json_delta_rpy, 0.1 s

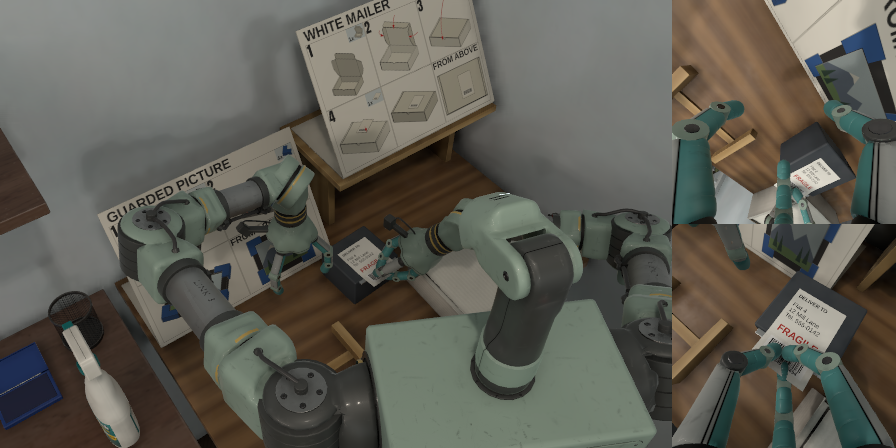R 522 19 948, 25 59 -76, 65 -69 -32, 7, tips 0 -12 147, 6 3 145, -14 8 148. L 527 196 979, 0 0 -100, 92 39 0, 100, tips 0 58 147, 50 -29 147, -50 -29 147. Base. Camera -323 228 2056, 66 -9 -75, -14 -99 0

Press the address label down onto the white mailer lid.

{"right": {"position": {"x": 0.2, "y": -0.3, "z": 0.9}, "grip": 0.00, "thumb": {"thumb_x": 0.0, "thumb_y": 3.6, "thumb_z": 0.6}, "index": {"index_x": 0.0, "index_y": -3.5, "index_z": 1.6}, "middle": {"middle_x": -1.4, "middle_y": 0.9, "middle_z": 0.0}}, "left": {"grip": 0.71}}
